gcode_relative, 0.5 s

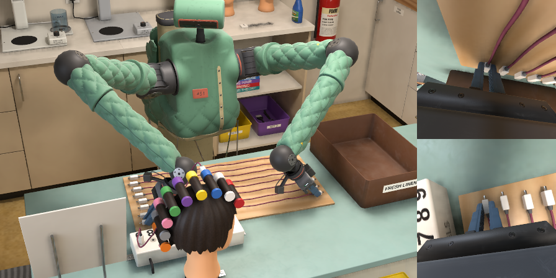R 746 -488 24, -9 -57 -82, -99 16 0, 12. L 838 93 24, 9 64 -77, -99 15 0, 12. Base. Camera 2145 -910 1210, -78 35 -52, 41 91 0

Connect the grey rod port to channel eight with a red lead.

T1 G91 G1 X-29.2 Y18.5 Z51.8 A0.9 B-0.8 C5.7 S0.0
T2 G91 G1 X-7.2 Y-59.4 Z54.8 A0.0 B0.0 C0.0 S0.0
